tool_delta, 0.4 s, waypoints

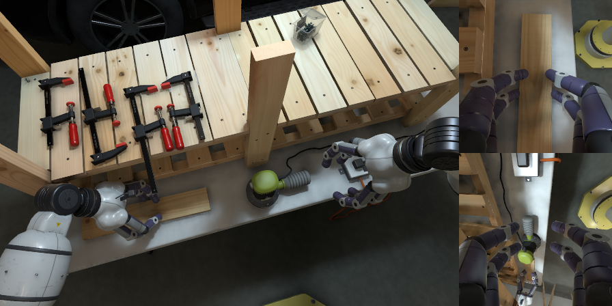R 327 840 289, -31 94 12, 25 20 -95, 76, tips 29 -51 234, 29 51 234, -29 51 234, -29 -50 234. L -319 1007 226, 46 88 11, 23 0 -97, 38, tips 30 35 231, 29 -28 230, -29 -54 234, -29 54 235. Camera 1047, -3 91 41, 100 3 0

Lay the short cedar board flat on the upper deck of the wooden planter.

R500500500500500500499t500500500i500501500m500500500r500500500 L512515477500500500487t500495499i500507498m500533492r500466492
